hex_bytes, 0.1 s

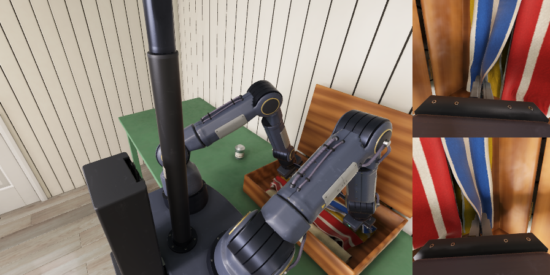R 581 744 542, 46 84 29, 72 -54 44, 3. L 418 743 803, 46 84 29, -71 54 -44, 3. Base. Camera 794, 0 55 84, 100 1 0

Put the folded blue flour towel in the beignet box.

8047F0802800800800FF8800800800800800800FFB800800800
